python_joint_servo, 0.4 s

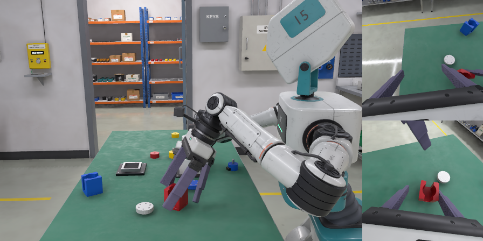R joints 70 1 -65 92 -120 78 14, 461 186 40, 24 55 -80, 92 -39 0, 92. L joints 95 74 -70 124 -105 95 62, 472 353 130, 52 13 -84, 25 -97 0, 128. Torso joints 254. Base. Camera 310 1148 521, 15 -96 -24, -99 -15 -2
right.servo_j([1.228, 0.017, -1.134, 1.610, -2.094, 1.367, 0.249])
right.gripper.move(0.092)
left.servo_j([1.650, 1.284, -1.217, 2.171, -1.826, 1.660, 1.076])
left.gripper.move(0.128)
torso.move(0.254)
base.move(0.000, 0.000, 0.000)

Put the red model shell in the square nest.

right.servo_j([1.231, 0.018, -1.124, 1.551, -2.078, 1.335, 0.193])
